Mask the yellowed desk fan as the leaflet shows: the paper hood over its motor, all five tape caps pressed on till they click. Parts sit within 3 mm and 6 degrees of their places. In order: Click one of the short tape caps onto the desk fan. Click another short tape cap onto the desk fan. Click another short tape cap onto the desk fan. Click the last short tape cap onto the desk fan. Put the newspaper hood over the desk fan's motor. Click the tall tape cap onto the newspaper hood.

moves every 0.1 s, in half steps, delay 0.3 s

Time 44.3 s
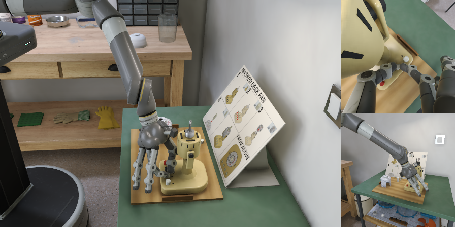C533 R504682443533589470433500425006t500484675i530610668m500514676r470610667e434568533

Rr500495503
hold
R497516499m500476489r500497502
R497512499t500512495i500497501m500480491r500496502
R497508499t500509497i500496502m500485495r500495503
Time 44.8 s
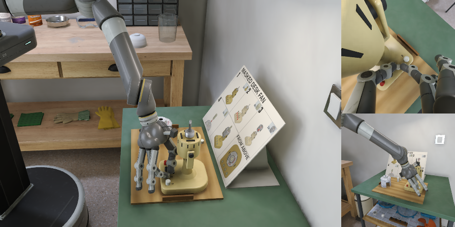C533 R505682444533589470433500426007t500484675i530600674m500515677r470602673e434568533

R497504499t500506498i500495502m500489496r500495502
R498500501t500505499m500492498r500496502
R500498500t500504499m500494498
R500496500t500503499i500501499m500496499r500501499e500504504
R500494500t500501499i500506497m500498499r500506497
R500494500i500510495r500510495
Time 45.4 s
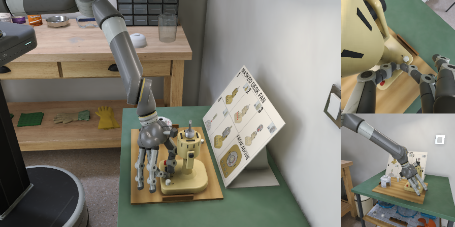C533 R504682443533590470433500426008t500483675i530595676m500515677r470596676e434567533

R500496500t500502500i500511495m500497499r500511495
Rt500501500i500509495m500498500r500509495
Ri500507496m500499500r500506496
Ri500505497r500505497
Ri500504497r500504497
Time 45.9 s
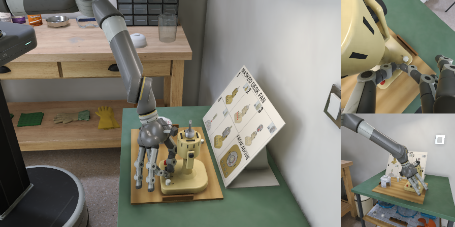C533 R504681443533590470433500426005t500485675i530606671m500513677r470606671e434567534

Ri500503498r500504498
Ri500503498r500502498
Rr500502499
Rr500501499
Ri500501499
hold
